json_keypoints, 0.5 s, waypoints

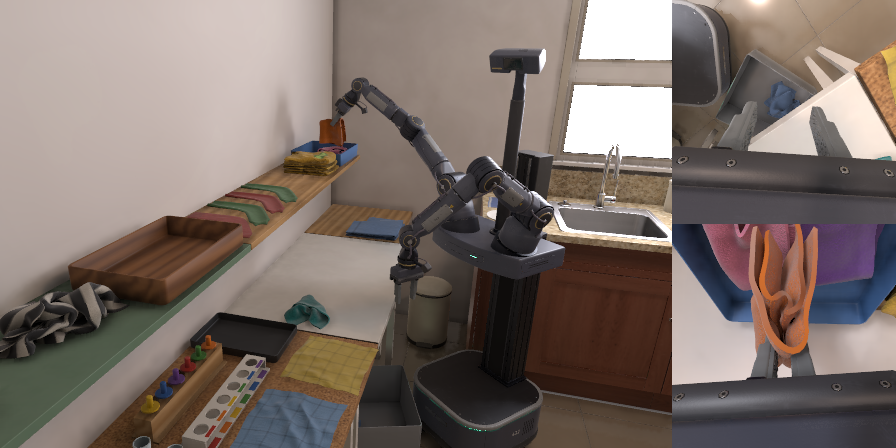R 310 -787 1348, 34 -49 -81, 73 68 -11, 11. L 535 95 872, 0 0 -100, 100 1 0, 55. Base. Camera 1532 1278 1670, -49 -81 -33, -86 51 1
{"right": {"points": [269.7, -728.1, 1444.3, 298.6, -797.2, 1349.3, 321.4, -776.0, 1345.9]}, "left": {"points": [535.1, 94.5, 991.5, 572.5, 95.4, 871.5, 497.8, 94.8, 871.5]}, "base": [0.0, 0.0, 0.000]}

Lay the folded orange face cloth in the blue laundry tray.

{"right": {"points": [330.2, -696.2, 1362.4, 351.9, -772.5, 1271.4, 370.3, -755.2, 1265.0]}, "left": {"points": [535.0, 94.8, 991.6, 572.3, 95.6, 871.6, 497.6, 95.1, 871.6]}, "base": [0.0, -0.1, 0.000]}
